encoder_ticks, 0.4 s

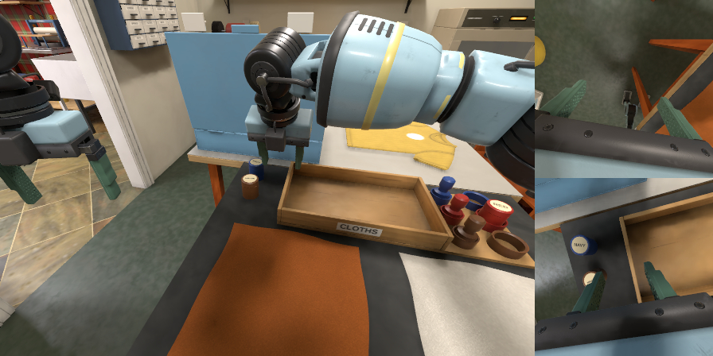R joints 144 13 -96 72 -92 90 -103, 652 -73 925, 31 -11 -94, -32 -95 1, 61. L joints 154 47 -101 94 109 -98 47, 541 272 953, 0 0 -100, 0 -100 0, 110. Torso joints 260. Base. Camera 245 -7 1176, 81 -7 -59, -9 -100 0
3685,2194,954,2871,1004,3067,879,61,3795,2577,902,3115,3293,930,2583,110,260,0,0,2048

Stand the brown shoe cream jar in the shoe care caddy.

3673,2048,961,2712,1000,3069,868,64,3795,2576,902,3115,3293,930,2584,110,260,0,0,2048
